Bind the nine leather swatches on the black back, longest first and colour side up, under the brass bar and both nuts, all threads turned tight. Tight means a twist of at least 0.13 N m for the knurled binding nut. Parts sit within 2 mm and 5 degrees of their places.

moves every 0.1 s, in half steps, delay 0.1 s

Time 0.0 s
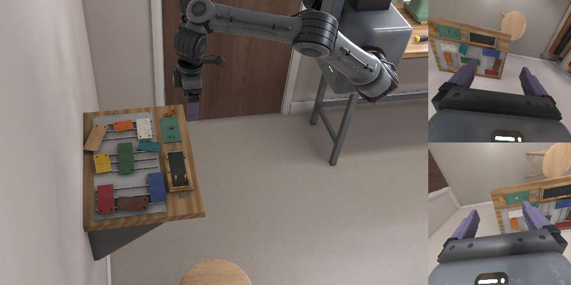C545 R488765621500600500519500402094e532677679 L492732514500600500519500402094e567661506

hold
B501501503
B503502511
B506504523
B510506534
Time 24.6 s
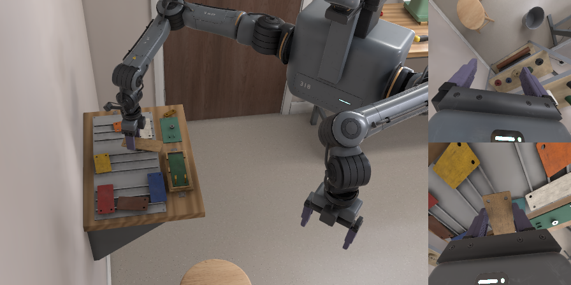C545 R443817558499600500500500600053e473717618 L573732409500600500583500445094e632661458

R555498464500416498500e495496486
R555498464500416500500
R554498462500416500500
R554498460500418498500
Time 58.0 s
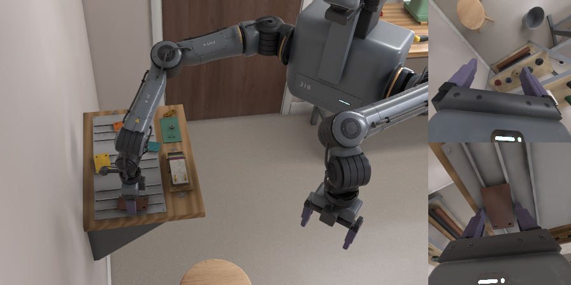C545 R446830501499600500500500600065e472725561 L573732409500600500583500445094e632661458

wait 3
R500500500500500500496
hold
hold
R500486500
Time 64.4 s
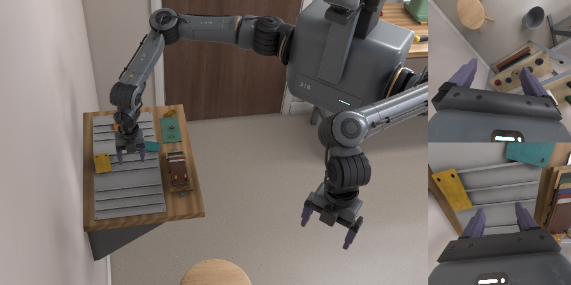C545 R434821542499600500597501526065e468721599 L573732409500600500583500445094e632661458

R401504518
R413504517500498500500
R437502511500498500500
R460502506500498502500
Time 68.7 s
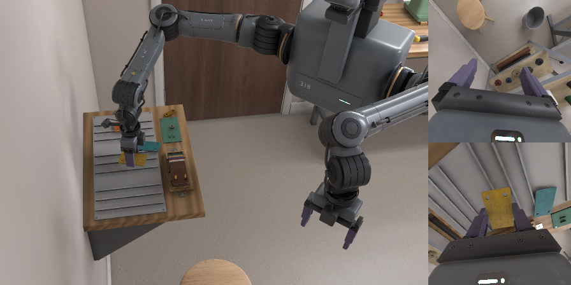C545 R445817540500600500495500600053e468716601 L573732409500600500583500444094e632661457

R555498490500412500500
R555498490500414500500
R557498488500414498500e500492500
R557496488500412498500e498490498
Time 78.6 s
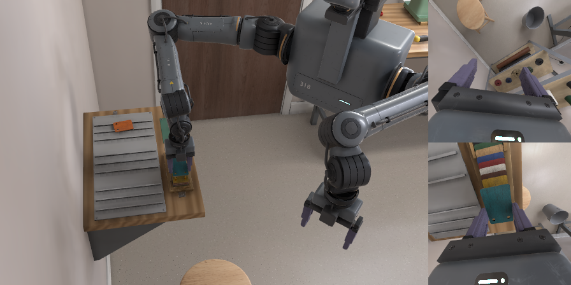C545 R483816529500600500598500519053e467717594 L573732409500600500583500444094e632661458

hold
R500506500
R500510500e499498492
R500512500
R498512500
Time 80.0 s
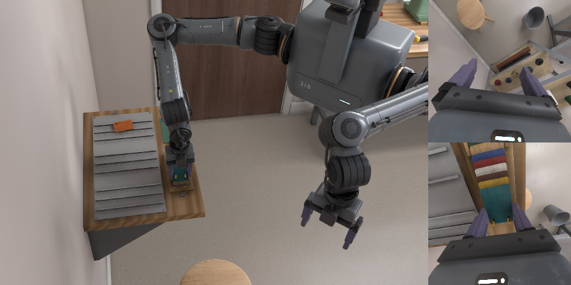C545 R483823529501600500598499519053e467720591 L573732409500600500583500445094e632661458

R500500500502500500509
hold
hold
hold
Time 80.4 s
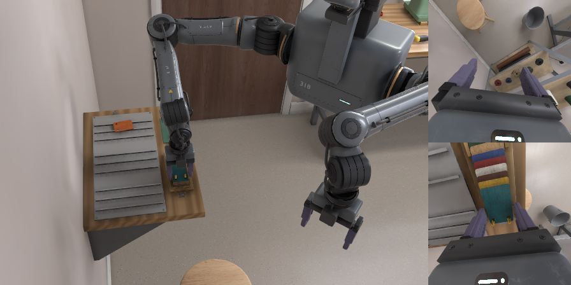C545 R483824529501600501598499519062e467720591 L573732409500600500583500445094e632661458

hold
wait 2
R494488505
R487478513500498500500
R470480535500486500500
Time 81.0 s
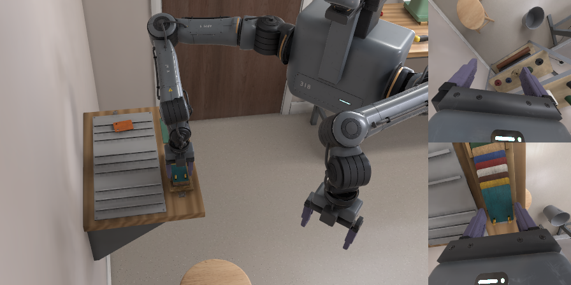C545 R481820531501600501598499521062e467719593 L573732409500600500583500445094e632661457

R453488555500472500503
R441496569500460500500
R435500573500450500500
R437502575500444500500
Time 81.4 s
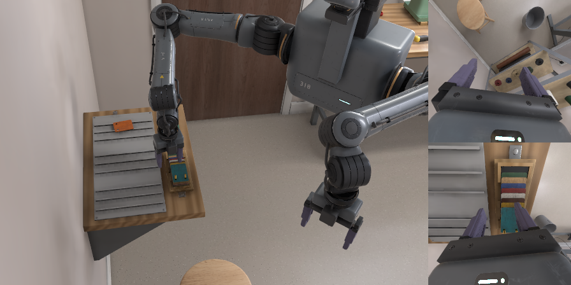C545 R470820544500600501589499546065e470718609 L573732409500600500583500444094e633661457

R437502573500442500500
R439504571500438500500
R439504571500436500500
R439504571500436500500
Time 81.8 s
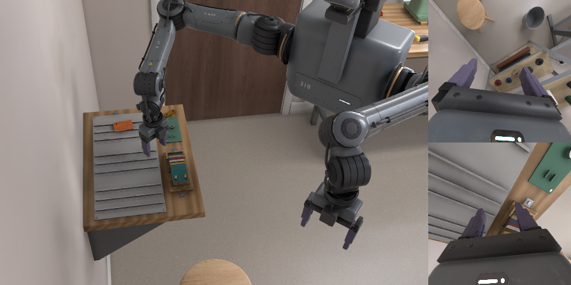C545 R456820560501600501559499581065e474718622 L573732409500600500583500445094e633661457

R439502569498434502500
R439502569498436502500
R439504571500438500500
R437504571500440500500
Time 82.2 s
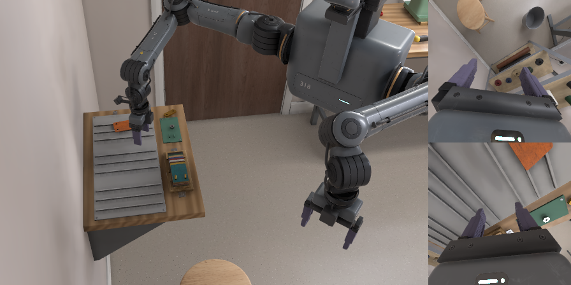C545 R442821575500600500514500599065e478719630 L573732409500600500583500445094e633661457

R437502573500442502500
R439502571500450502500
R442502564500458502500
R455502549500472500500
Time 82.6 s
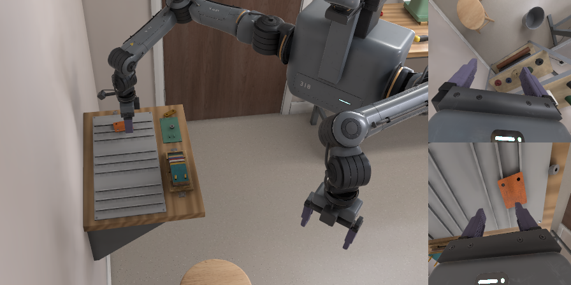C545 R429821590499600500476500597065e480719632 L573732409500600500583500445094e632661457

R471502533500484500500
R486500516500492502500
R495500507
hold
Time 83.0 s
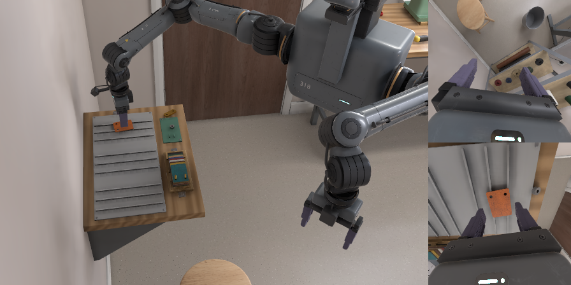C545 R425822595499600500469500595065e480719632 L573732409500600500583500445094e632661457

hold
hold
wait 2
R500514500
R500528500
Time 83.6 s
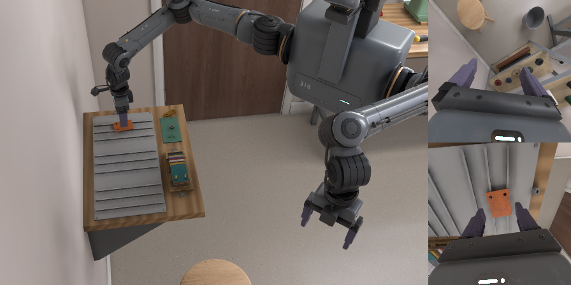C545 R425823595499600500469500595065e479719631 L573732409500600500583500445094e632661458

R500534500
R500532500
R500526500
R500516500
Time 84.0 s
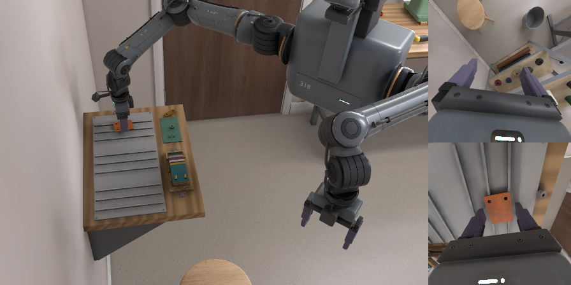C545 R425830595499600500469500595065e478720629 L573732409500600500583500445094e632661458

R500506500
hold
R500500500500498500485
hold
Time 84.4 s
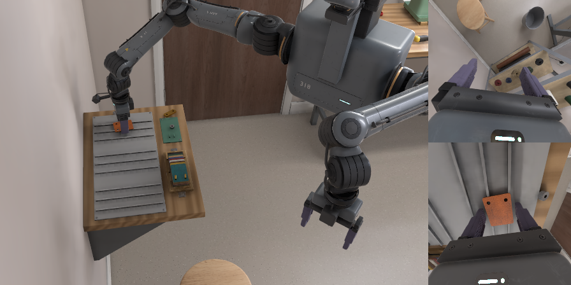C545 R425831595499600500469500595065e478720628 L573732409500600500583500444094e632661458

R500500500500500500500
hold
hold
hold
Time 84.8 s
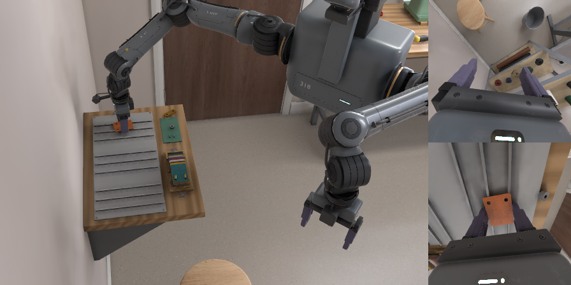C545 R425831595499600500469500595053e478720628 L573732409500600500583500445094e632661458

hold
R500500500500500500496
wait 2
R500484500
R502468498
R516454482500494500500
R534450464500486500500
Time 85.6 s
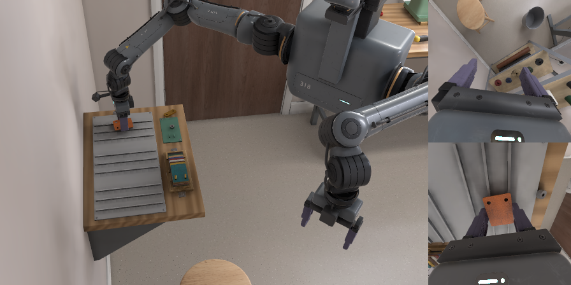C545 R425826595499600500468500595053e479719631 L573732409500600500583500445094e632661457

R552462442502474500500
R563478429502464498500
R568488421500454498500
R568494422500450498500
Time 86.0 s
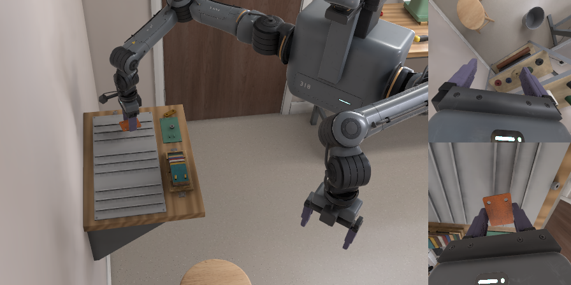C545 R439818579499600500443499582053e480718632 L573732409500600500583500445094e632661458

R567498427500446498500
R565498427500444500500
R565496427500444500500
R565496427500444498500
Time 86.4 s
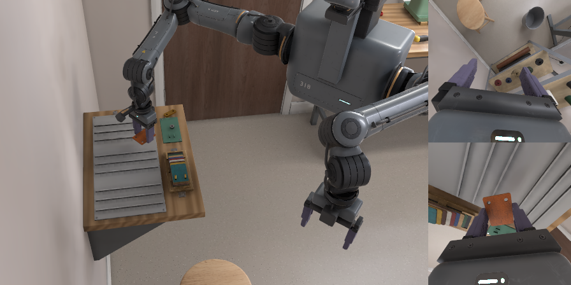C545 R454817563499600500414499552053e476719626 L573732409500600500583500445094e632661458

R563496427500444498500
R565498427500444500500e476498444 Le500500500
R567498427500446500500
R565494425500450500500
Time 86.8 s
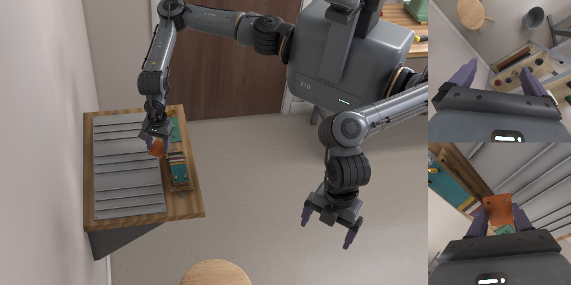C545 R467817549499600500401499516053e471719614 L573732409500600500583500445094e632661458

R565496429500456498500
R561498431500464498500
R545498449500476500500
R529498467500486500500
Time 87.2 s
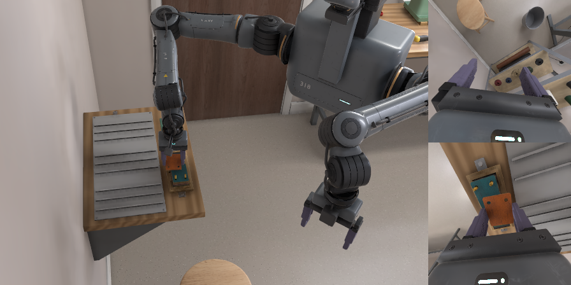C545 R480816533500600500401500485053e468720599 L573732409500600500583500445094e632661458

R514500484
R505500493
hold
hold
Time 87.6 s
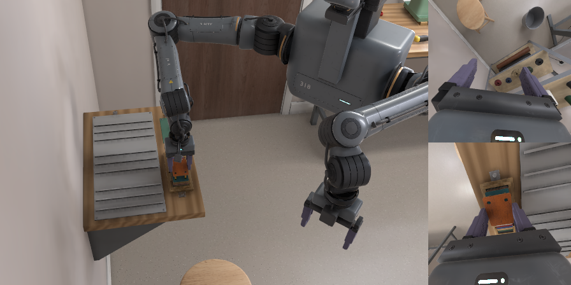C545 R483816530500600500402500482053e468720596 L573732409500600500583500444094e632661458

hold
R500506500
R500512500
R500512500
R500512500
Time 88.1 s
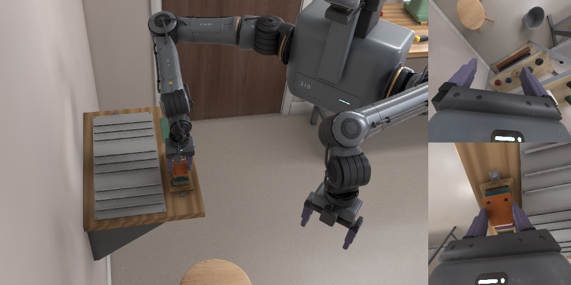C545 R483818530500600500402500482053e468721596 L573732409500600500583500445094e632661458

R500520500e499502494
R500528500e499502492
R500520500
R500510500
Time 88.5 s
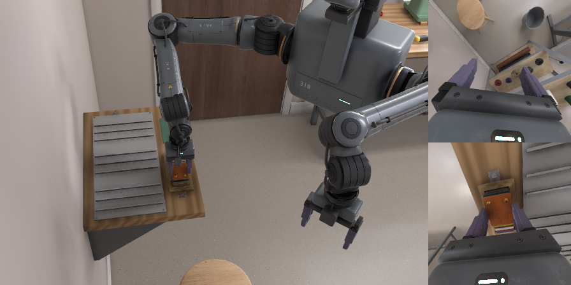C545 R483822530500600500402500482053e467721594 L573732409500600500583500445094e632661457

hold
hold
hold
R500500500500498500510
R500500500500498500509
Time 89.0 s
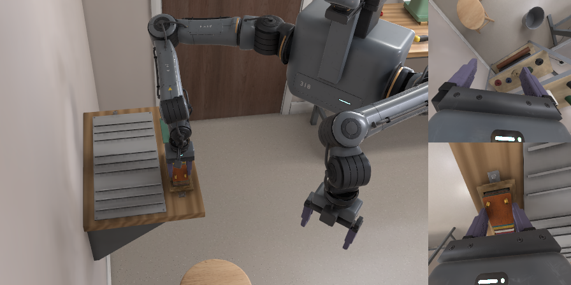C545 R483823530500600500402500481053e467722594 L573732409500600500583500445094e632661457

hold
hold
hold
hold
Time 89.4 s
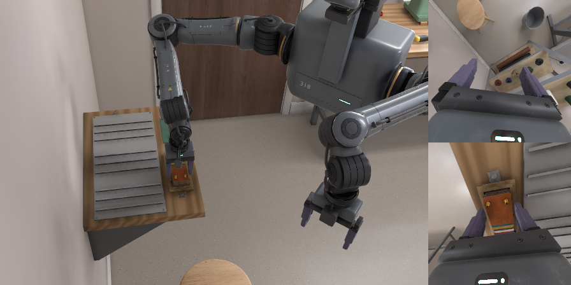C545 R483823530500600500402500481062e467722594 L573732409500600500583500445094e632661457

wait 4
R500486502
R499472508
R493470533500506500500
R491474563498512498470
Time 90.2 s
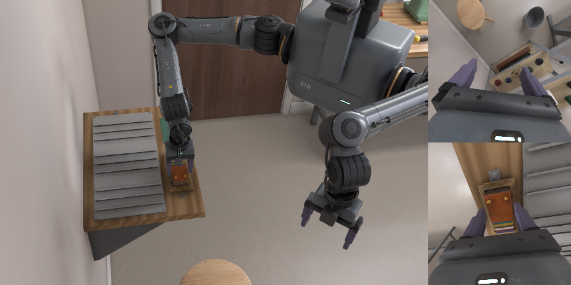C545 R483819532500600500402500481062e468720599 L573732409500600500583500445094e633661457

R485484590498520498500
R483492602498526498500
R485498604498530498500
R485500604496534498500
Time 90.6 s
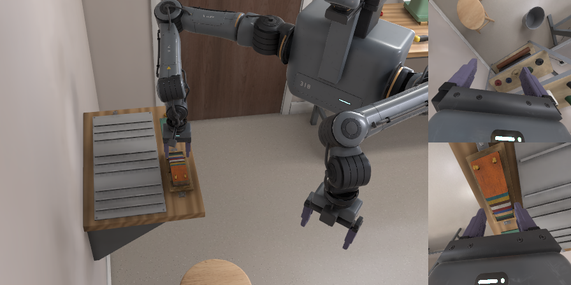C545 R479816552501600498400501498050e475719624 L573732409500600500583500444094e633661457

R485500602496536496500
R483500602498538496500
R482500600498540496500e578498590
R484500600496540496500e583500584
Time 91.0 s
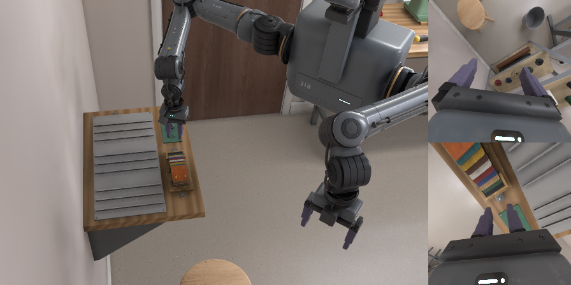C545 R475816577502600494405504530032e491717646 L573732409500600500583500445094e633661457

R485500602496538496500e582496572
R483502602497536494500e581492560
R483506602497534494500e571494547
R485510602498534496500e566494539
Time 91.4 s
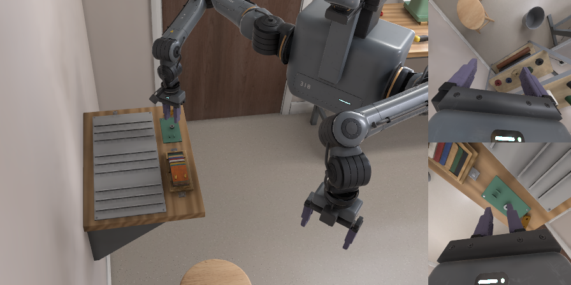C545 R471816600504599490417509555032e508716660 L573732409500600500583500445094e633661457

R486522594498528496500e549496529
R486530582500522496500e530500515
R490528557500516498500e515504510
R493522533500508500500e508504503
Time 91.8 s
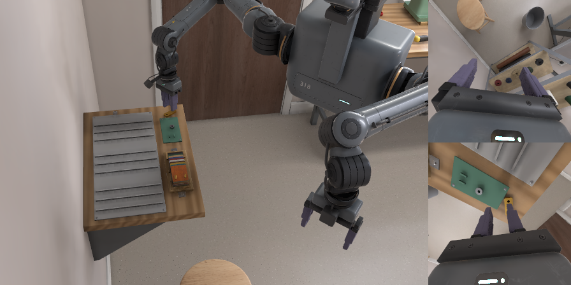C545 R469821616505599489428511568032e516716664 L573732409500600500583500445094e632661458

R497516514
R498506504
hold
R500500500500502500500
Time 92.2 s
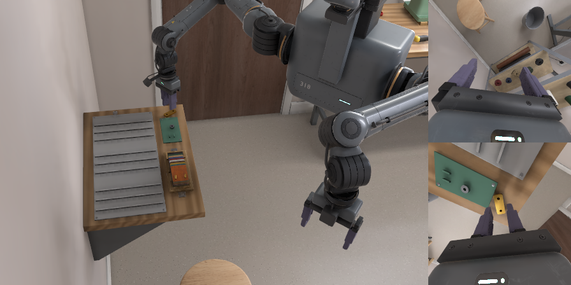C545 R468824619504599488429511570032e516716664 L573732409500600500583500445094e632661458

hold
R500500500500500500500
hold
hold
R502514498
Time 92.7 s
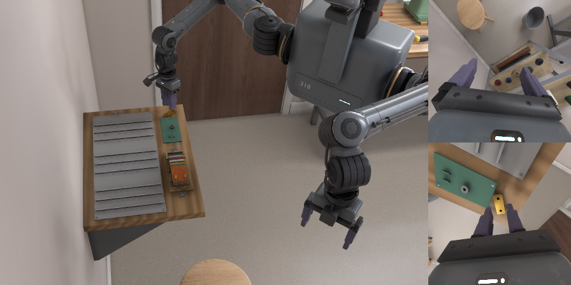C545 R468824619504599488430511570032e516716664 L573732409500600500583500445094e632661458

R502528498500500502500
R502532496
R502532498502500502500
R500526498
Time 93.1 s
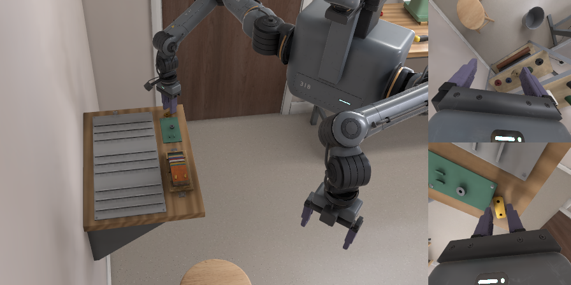C545 R469830619503599489429510570032e514718663 L573732409500600500583500445094e632661458

R500516498e498512498
R500506498e504508502
hold
hold
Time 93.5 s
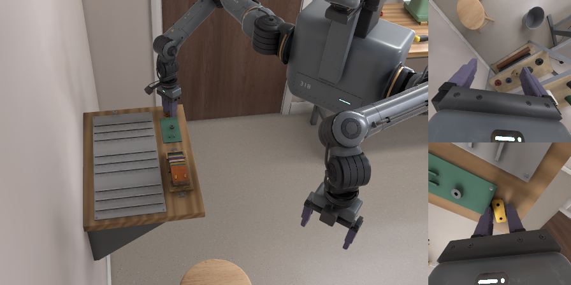C545 R469833618503599489429510570032e513719663 L573732409500600500583500444094e633661457

R500500500500500500486
hold
hold
hold
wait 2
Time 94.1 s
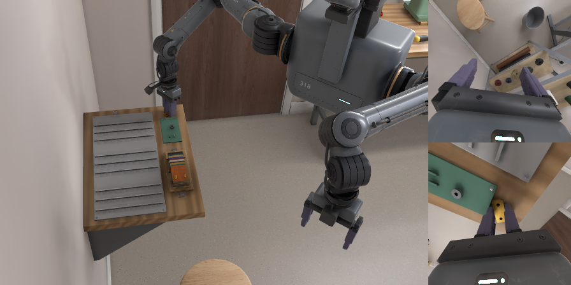C545 R469833618503599489429510570022e513719663 L573732409500600500583500445094e633661457

hold
R500500500500500500496
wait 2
R500484500
R500468498
R504450481500502500500
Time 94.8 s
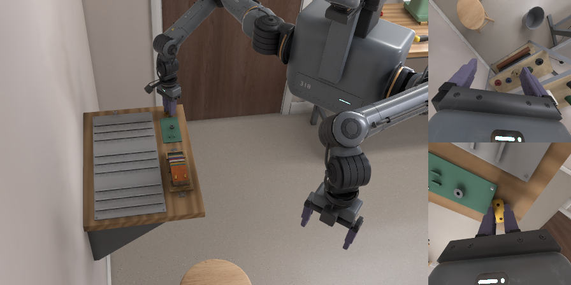C545 R469828618503599489430510570021e514718663 L573732409500600500583500444094e633661457

R508440457500504500500e504490504
R510452425502508498500e483502492
R516470400504514498500e451508475
R516484388504518500500e434514461
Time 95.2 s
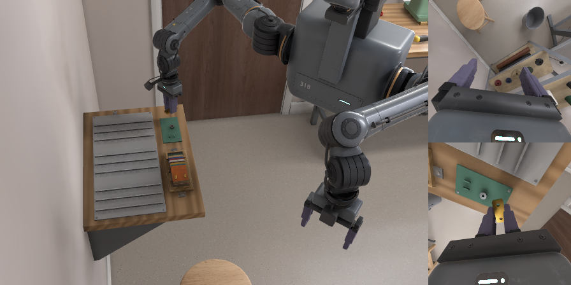C545 R471819603503600490434509575021e510718661 L573732409500600500583500445094e632661458

R518492387504520500500
R518496387504522498500
R518496387504524498500
R517496390504526500500
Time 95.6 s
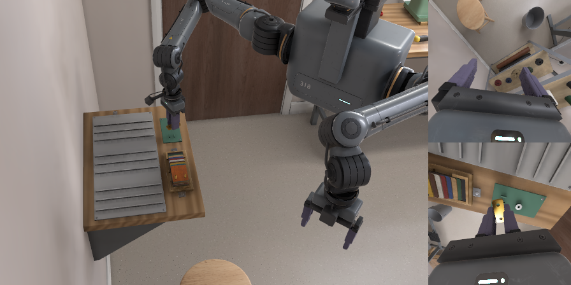C545 R475818578502600493447507585021e492719647 L573732409500600500583500445094e632661457

R519496389504526500500
R519496389504526500500
R516496388504526500500
R516496388504524500500
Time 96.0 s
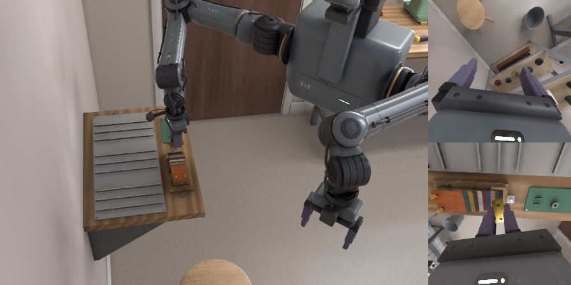C545 R480817551501600497467503594021e475719623 L573732409500600500583500445094e632661457

R519496389504522500500e452490370
R517496396504518500500
R514496404502514502500
R513498428502510500500
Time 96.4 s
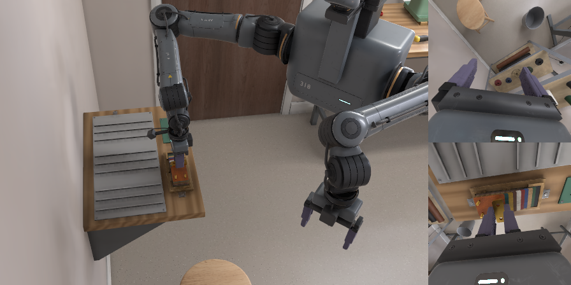C545 R484816529501600499479501598021e467717596 L573732409500600500583500445094e632661457

R507498455500506500500
R504498479
R501500492
R500500498
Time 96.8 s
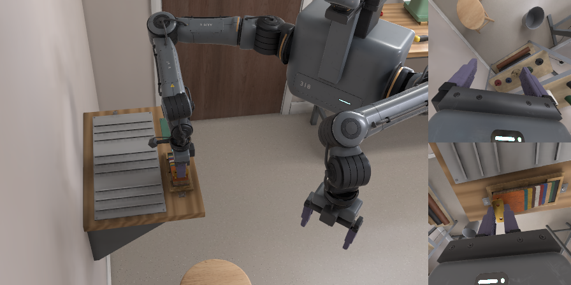C545 R484816524501600499481501598021e467717589 L573732409500600500583500444094e632661457

hold
hold
R500504500502502500500
R500508500502502502500
R500510500
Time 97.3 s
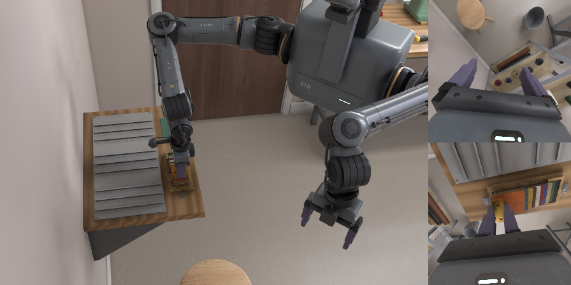C545 R484816524500600500482500598021e467717588 L573732409500600500583500445094e633661457

R500512500
R500518500
R500524500
R500518500
